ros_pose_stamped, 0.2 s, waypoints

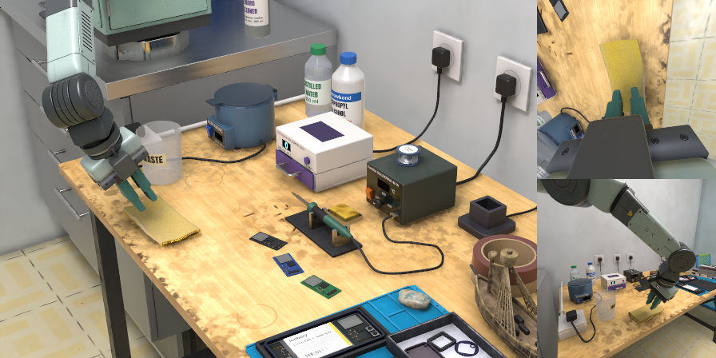R 554 -255 60, 1 42 -91, 7 -90 -42, 16. Camera 1819 -719 794, -77 43 -47, 51 86 -4
pose: {position: {x: 0.5536, y: -0.2549, z: 0.0605}, orientation: {x: -0.976, y: -0.034, z: -0.013, w: 0.216}}
gripper: {position: 0.0160}

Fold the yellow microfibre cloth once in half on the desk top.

pose: {position: {x: 0.5533, y: -0.2587, z: 0.1016}, orientation: {x: -0.979, y: -0.032, z: -0.002, w: 0.202}}
gripper: {position: 0.0420}
